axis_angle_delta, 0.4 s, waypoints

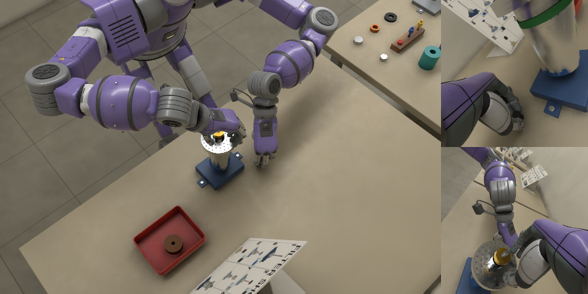R 513 -126 195, -1 0 -100, 25 97 0, 36, tips 15 22 125, 21 72 125, 4 72 125, -13 73 122. L 532 -10 18, 0 0 -100, -87 50 0, 11, tips 16 -33 125, 24 -59 125, 6 -60 125, -10 -42 59. Base. Camera 1044 -468 1142, -45 29 -84, 57 82 -2

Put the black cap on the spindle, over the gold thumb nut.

right position: -2.2 0.7 0.1; rotation: 0.01 -0.33 0.94 2.1; gripper: 3.5; thumb: 0.0 0.1 0.0; index: 0.0 -0.1 0.0; middle: 0.0 0.0 0.0; ring: 0.0 0.0 0.0
left position: -0.1 0.0 0.0; gripper: 0.0; thumb: 0.0 -0.6 -0.2; index: -0.1 0.3 -0.1; middle: 0.0 0.3 -0.1; ring: 0.0 0.0 0.0
base: 0.0 0.0 0.0
